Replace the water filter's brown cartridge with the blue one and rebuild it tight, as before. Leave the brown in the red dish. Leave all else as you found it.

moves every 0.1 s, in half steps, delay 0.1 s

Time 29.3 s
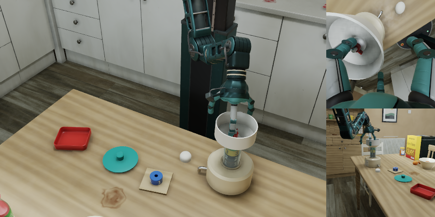C539 R554693476500600500512500599131t500429654i565538653m435538652e535666547

R539498530t500497499
R522498543
R497500546
R476500540t500504501
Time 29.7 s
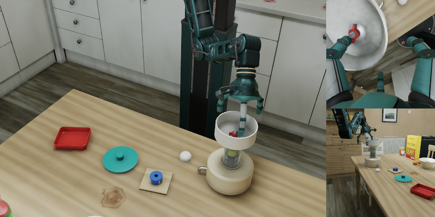C539 R562693480500600500512500599137t500420651i565538653m435538652e538666550

R459500520t500506501
R447500500t500506501
R458500477t500505501
R475500460
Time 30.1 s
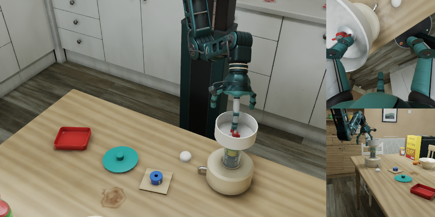C539 R555693484500600500510500599133t500425652i565538653m435538652e534669554

R501500453t500499500
R523500458t500496500
R539500477t500494499
R549498500t500494499
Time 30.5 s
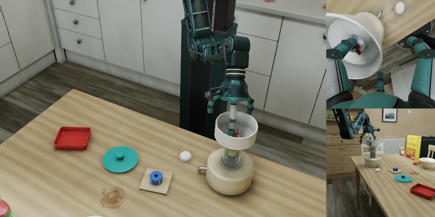C539 R554693476500600500512500599131t500429653i565538653m435538652e535666548

R542498523t500496499
R529500538
R507500546
R486500542t500502500
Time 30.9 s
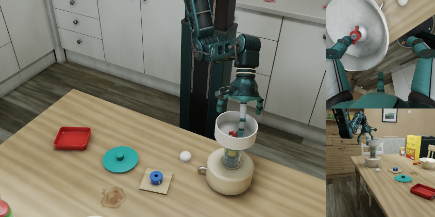C539 R562693479500600500512500599135t500422652i565538653m435538652e538666549

R485500526
R492500509
hold
hold
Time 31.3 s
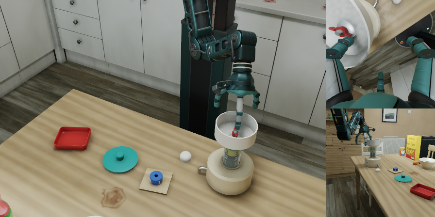C539 R559693485500600500511500599134t500424652i565538653m435538652e536668554

R502486498t500503500i499499499m503498500
R500466498t500509500i494496499m508495500
R499448496t500512501i490494500m511494501
R500438492t500510500i489494500m511494500
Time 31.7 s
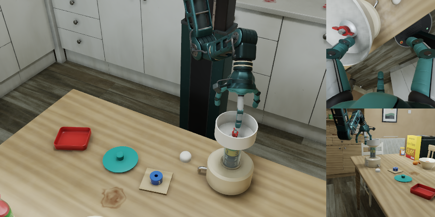C539 R560689485500600500511500599127t500428652i563536652m438536652e537667552

R499448484500502500500t500506500i489494500m510494500
R497464475500504500500t500504500i489494500m510494500
R491482455502508500500t500505500i489494500m510494500
R486496436502510500500t500507500i495497500m504498500
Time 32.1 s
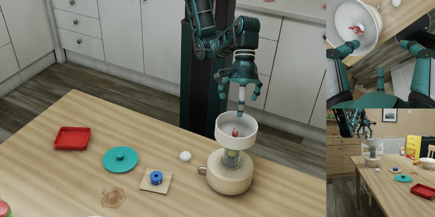C539 R559679481500600500513500599099t500439652i549528652m452528652e539663545

R484502425500512500500t500509500i496498500m504498500
R482504425498514500500t500509500
R485502440498512500500t500499500i495497500m505497500
R492502460498508500500t500503500i491495499m509495499
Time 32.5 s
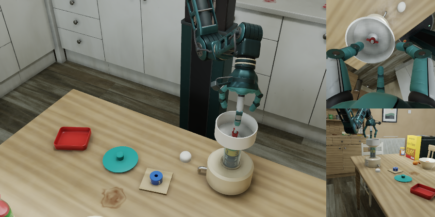C539 R556678466500600501522499598083t500449652i543525652m457525653e540657534

R496500481t500501500i499500500m501500500
Rt500507500i497498500m503498500
Rt500502500i504502500m495503500
R500500500i503502500m496502500
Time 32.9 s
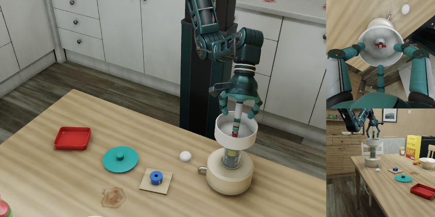C539 R555679461500600500525500597075t500451652i538522652m462522652e540655531

hold
hold
hold
R500504500500502500500t500503500i498499500m502499500
R500508500500506500500t500508500i493496500m507496500
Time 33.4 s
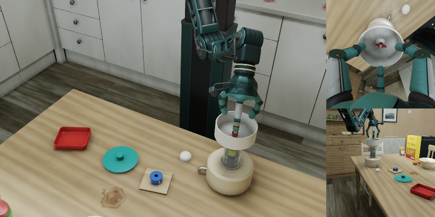C539 R555679461500600500525500597079t500452652i541524652m459524652e540655531

R500514502500510500500t500512500i490494500m510494500
R500518502500512500500t500512500i490494500m510494500
R500522500500514500500t500512500i490494500m510494500
R500526500500518500500t500512500i490494500m510494500
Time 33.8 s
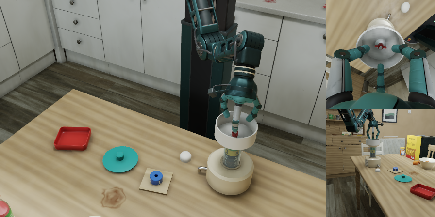C539 R555681461500600500531500595057t500464652i532519652m467519652e540656532

R500528500500518500500t500502499i498499499m503498499
R500526500500516500500t500505498i493496498m507496498
R500522500500514500500t500502500i497498500m503498500
R500520500500510500500t500502500i498499500m502499500
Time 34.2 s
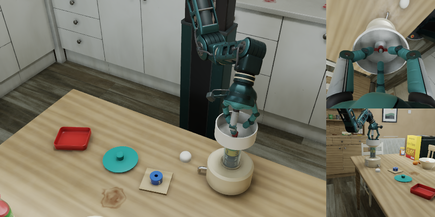C539 R555687461500600500543500590039t500472652i524514651m476514652e540656533

R500518500t500504499i496497498m505497498
R500518500t500499501i501501501m500500501
R500518500t500502500i497499500m503498500
R500514500t500499501i502501502m499501502
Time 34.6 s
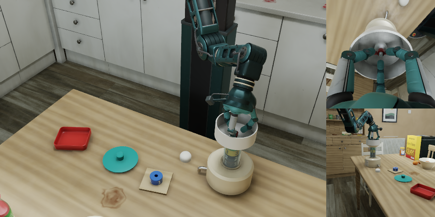C539 R555691461500600500547500588030t500476651i520512651m480512651e540657534

R500508500t500501500i499499500m501499500
Rt500499501i501500501m498501501
hold
hold
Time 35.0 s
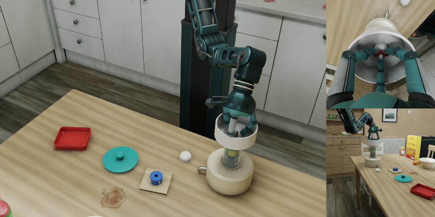C539 R555693461500600500547500588033t500475653i521512652m479512653e540657534

Rt500503500i498499500m503498500
Rt500506500i495497500m505497500
Rt500506500
Rt500506500i495497500m505497500
Rt500506500i495497500m505497500
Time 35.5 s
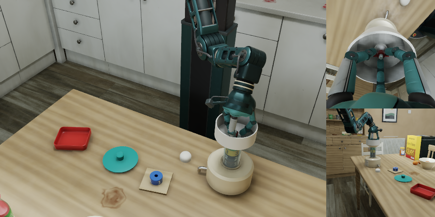C539 R555693461500600500547500588024t500480653i518510653m482510653e540657534

Rt500506500i495497500m505497500
Rt500501499i495497499m501499499
Rt500502499i498499499m503498499
Rt500506497i493496496m508495496
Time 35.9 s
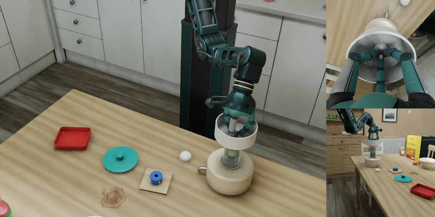C539 R555693461500600500547500588017t500484653i515509654m485509654e540657534

Rt500510496i489494494m513493494
R500498500t500512494i486492492m515491491
R500480502t500511495m515491492
R500460502
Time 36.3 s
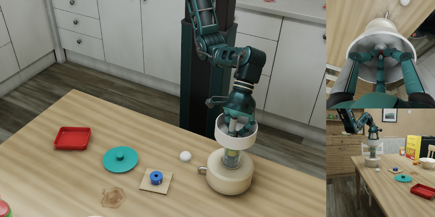C539 R555693461500600500547500588015t500486652i514508653m486508653e540657534

R502440500t500509496i488493494m512493493
R499428504t500507497i490494495m511494495
R490432518
R479446535500498500500
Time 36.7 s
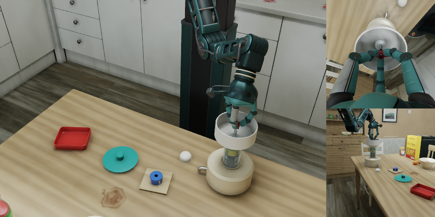C539 R555682461500600500547500588014t500486652i514508653m486508653e541655531

R464462558502496500500t500508496i489494494m513493493
R457476575502496500500t500509496i487493493m514492492
R457500573502496500500t500510496i486492493m515491492
R464526560502494502500
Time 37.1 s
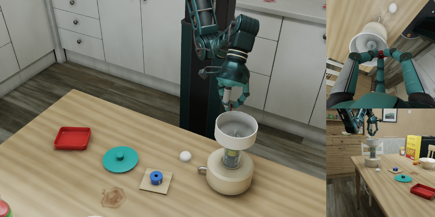C539 R548673472501600500545500589014t500486652i514508653m486508653e539658535

R472560547502494502500
R478588538500494500500t500508496i488493493m513493493
R484602529500496500500t500507497i489495495m511494495
R487604524500496500500i489495495
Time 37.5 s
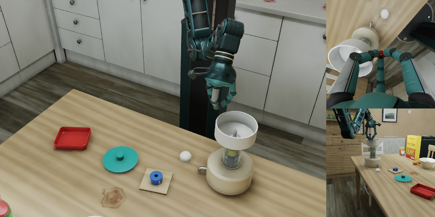C539 R542684483500600500541500591014t500486653i514508653m486508653e532667549

R487602522500494500500m512493494
R488604520500494500500t500508496i487494494m514493493
R488604520500496500500t500509496i486493493m515492492
R488604520498496500500t500510495i485493492m515492491
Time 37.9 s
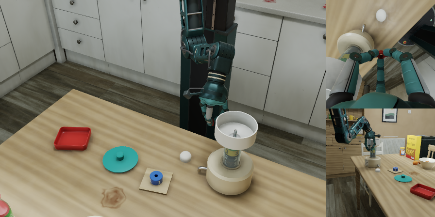C539 R539707488500600500537500593014t500486653i514508653m486508653e527672564

R487604522498494500500i485493492
R487602522500494500500i485493492m515492492
R490596518500496500500i486493492m515492492
R491588515498496500500
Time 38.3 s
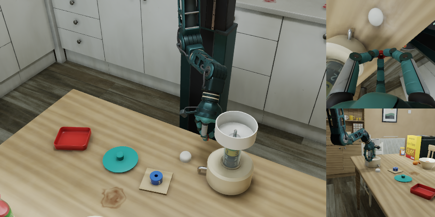C539 R536730493500600501534499594014t500487653i514508653m486508653e524674573

R494566511
R497544505i486493492m515493492
R500528502t500508496i487494493m513494493
R500520500500498500500t500506497i489495495m511495495
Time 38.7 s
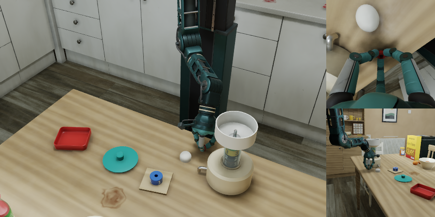C539 R535745495500600500532500595014t500487653i514508653m486508653e523674574

R500510500i489495495m511495495
Ri489495495m512495494
Rt500508497i487495494m513494494
Rt500509496i486494493m514493493
Rt500507497i489495495m511495495
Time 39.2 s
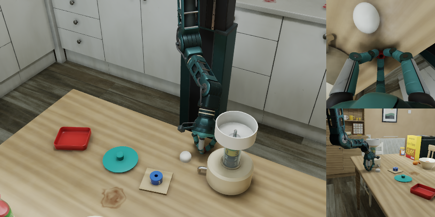C539 R535747495500600500531500595014t500486653i514508653m486508653e524674574

R500500500t500502499i496498499m504498499
R500498500t500499500i501500500m499500500
Rt500498500i501501500m499501500
R500496500i502501499m499501499
R500480500t500498500i502501500m498501500
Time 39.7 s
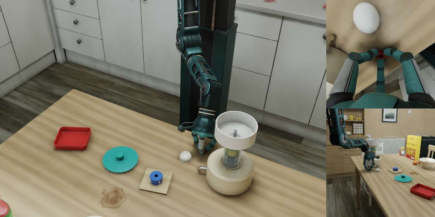C539 R535747495500600500531500595018t500484653i516509653m484509654e524674574

R500460500t500494500i505503500m496502500
R500438500t500489500i509505500m492505500
R500424500t500485500i512507500m488507499
R500416500500498500500t500483500i514508500m486508499
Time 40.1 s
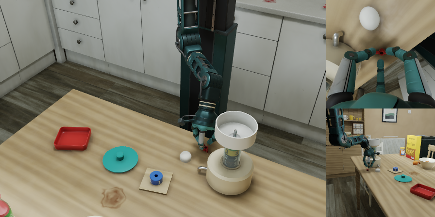C539 R535737495500600500531500595033t500476653i522513653m478513653e523674576

R500414500t500483500i515509500m485509500
R500414498t500483500i516509500m484509500
R500414498502498500500t500483500i516509500m484509500
R500414498t500483500i516509500m484509500
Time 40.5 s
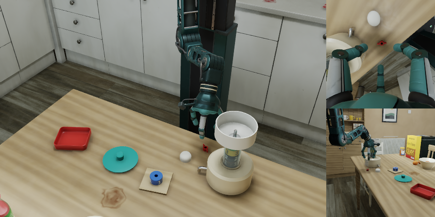C539 R535718495500600500530500595076t500454653i540523653m460523653e523674575

R501412496500498500500t500482499i516509499m484509499
R504414491t500482499i516509499m484509499
R509416485502498500500t500485500i516509500m484509500
R513418478t500488501i514508500m486508500
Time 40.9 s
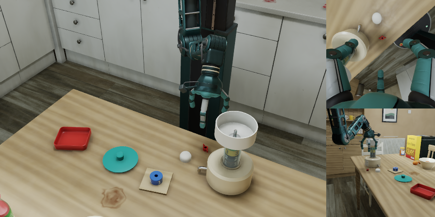C539 R536699494500600499529501596122t500431652i560535653m440534653e525673569

R516420469t500490500
R522426460500498500500
R528434453
R533444445500498500500
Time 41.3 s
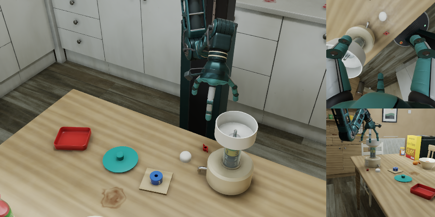C539 R540682487500600500528500596147t500419653i571541653m429541652e530669554

R536456440500498500500
R538478434500498500500
R538498430500498500500
R538512434
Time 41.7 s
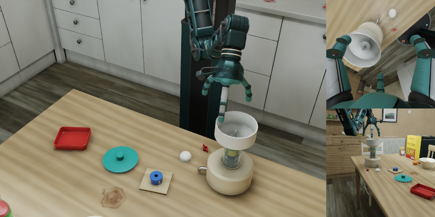C539 R548675473500600500526500596148t500418652i571541653m429541652e536661539

R534520440
R525520454498498498500
R518516471
R507508487
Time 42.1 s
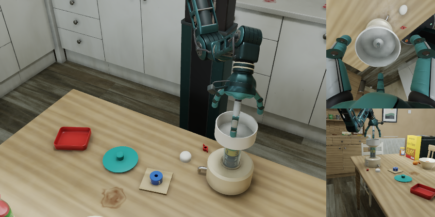C539 R554678462500600501525499597148t500418653i571541653m429541652e539655532

hold
R500500500
hold
hold
hold
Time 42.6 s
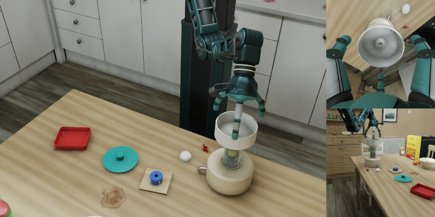C539 R555679461500600500525500597148t500418653i571541653m429541652e540655531

R500518500
R500534502
R500540502
R502536500
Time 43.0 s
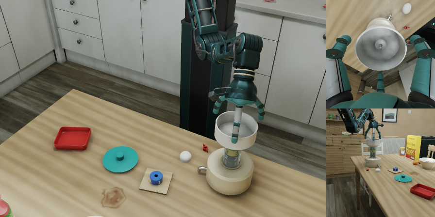C539 R555684461500600500525500597148t500418653i571541653m429541652e539656533

R502522500
hold
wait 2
Rt500506500i496498500m504498500
hold
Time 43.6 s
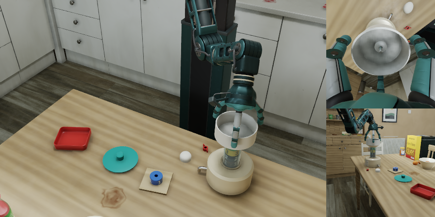C539 R555688461500600500525500597145t500420653i570541653m430540653e539657534

Ri496498500m504498500
Rt500502500i497498500m504498500
Ri497498500m504498500
Rt500502500i497498500m504498500
Rt500503500i497498500m504498500
Rt500503500i497498500m504498500
Rt500499500i500500499m501500500
Rt500504501i494497501m506497501
Rt500509502i488493503m512493502
Rt500513502i484491503m516491502
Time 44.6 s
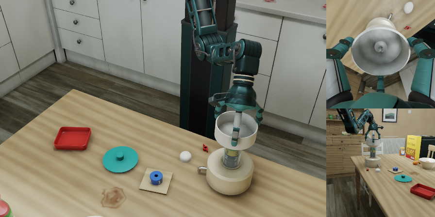C539 R555688461500600500525500597128t500426653i563536652m439535653e539658534

R500492500
R500474500
R500452498i485491502
R500436500
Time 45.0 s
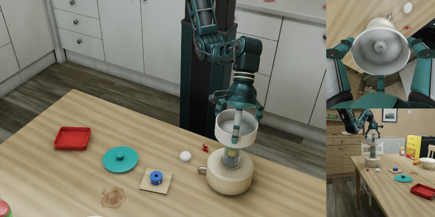C539 R555684461500600500525500597126t500427653i562536653m440535653e539657534

R491434506500502500500
R476444518500508502500
R457464534500512500500
R434486554502516500500
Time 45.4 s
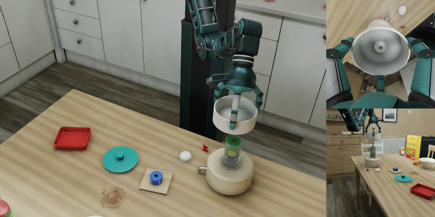C539 R552672463500600499529501596126t500427653i562536653m440535653e540654530

R418510563502518500500
R418532563500518500500
R425552559500516500500
R435568552502516500500
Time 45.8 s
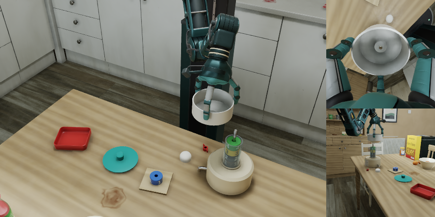C539 R535676476501600499541500591126t500427653i562536653m440535653e532661538

R440576547502516502500
R442580546500516502500
R442582546500516500500
R442582546500516500500
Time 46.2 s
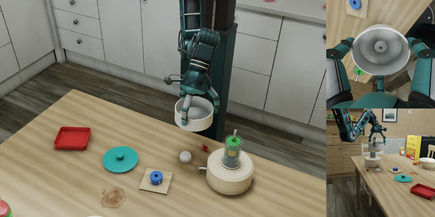C539 R522692487500600500552500586126t500427653i562536653m440535653e525670555

R442582546500516500500
R442580546500516502500
R444580546500516502500
R444580546500516500500
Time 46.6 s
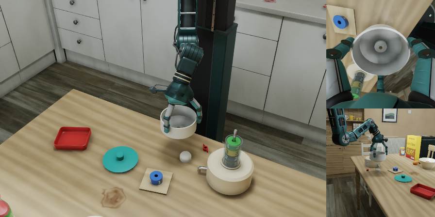C539 R509710497500600500562500579126t500427653i562536653m440535653e521674571

R444582544500516500500
R449580541500516502500i485490502
R461568531500512502500i485490502
R478548518500508502500i486490502
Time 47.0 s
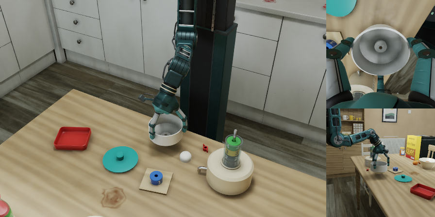C539 R498728506500600500570500571126t500427653i562536653m440535653e521674582

R491532506i486490502
R498524502i486490502
R500516502i486490502
Ri486490502
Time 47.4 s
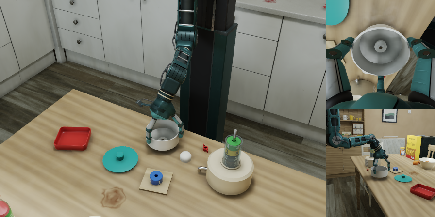C539 R496735507500600500572500569126t500427653i562536653m440535653e522674584

Ri485490502
Ri486490502
Ri486490502
Rt500505501i493495501m507495501
R500500502t500499500i499500500m500500501
Ri501500500m499500500
Rt500499500i501501500m499501500
R500492500t500498500i502501500m499501500
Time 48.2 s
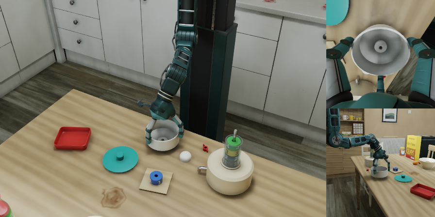C539 R496735507500600500572500569130t500425653i564537653m438536653e522674584

R500478500t500498500i502501500m498501500
R500468500t500493500i507504500m492504500
R500466500i505503500
R500474500
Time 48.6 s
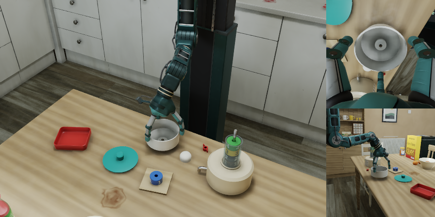C539 R496730507500600499572501569142t500420653i569540653m432539653e522674585

Ri501500500
Rt500501500
hold
hold
R510486492500498500500t500506500i495497500m504498500
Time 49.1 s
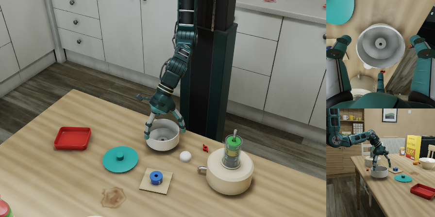C539 R496728507500600500572500569146t500418653i571541653m430541653e522674584

R522470482500492500500t500511500i491495500m509495500
R539458467500486500500t500511500i490494500m509495500
R556452456500484500500t500508499i491495499m509495499
R568450446502482498500t500505499i491495499m509495499
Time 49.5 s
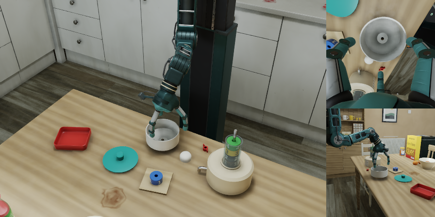C539 R500722504500600499568501573127t500429653i562536653m438536653e521674582

R572452443502482498500t500504500i490494500m509495500
R572452443500482500500t500506500i489494500m510494500
R571452443498480500500t500507500i489494500m511494500
R570452445500480498500t500508500i489494500m510494500
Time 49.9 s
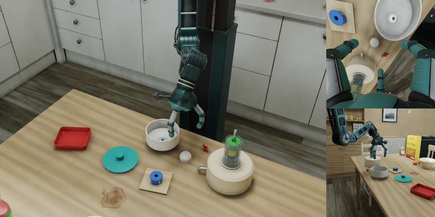C539 R516712492499600500558500582104t500436653i550529652m449530653e522673569

R572452445500482498500t500508500i495497500m509495500
R572452443500482500500t500508500i496497500m504497500
R571452443500480500500t500508500i497498500m504498500
R571452443500480498500t500510500
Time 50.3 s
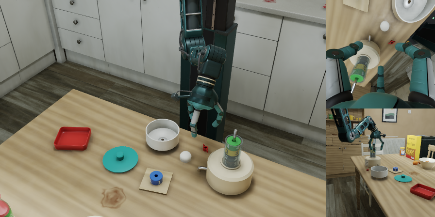C539 R531701479499600500545500589082t500446652i541524652m460523653e527669555

R571452443500482498500t500502500i495497500m505497500
R570454445500482500500t500501500i499499500m501500500
R565456450498484500500t500502500i499499500m501499500
R551466461498488498500i501501500m499501500
